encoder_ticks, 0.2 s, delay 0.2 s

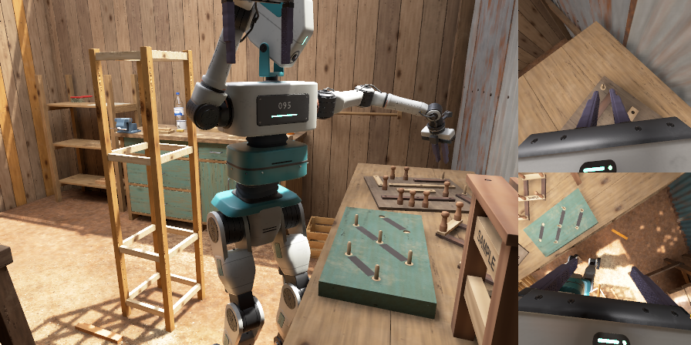R joints 164 -18 147 63 25 111 160, 405 -241 544, 0 0 -100, 0 -100 0, 128. L joints 79 110 -95 70 -108 62 65, 154 873 120, -6 49 -87, 99 12 0, 26. Torso joints 370. Base. Camera 1126 -659 515, -83 48 -27, 50 87 -1
3919,1842,3719,2764,2335,3313,3866,128,2952,3304,967,2846,814,2759,2791,26,370,0,0,2048

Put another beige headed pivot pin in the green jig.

3919,1842,3719,2765,2335,3314,3866,128,2944,3277,922,2799,823,2721,2823,26,370,0,0,2048
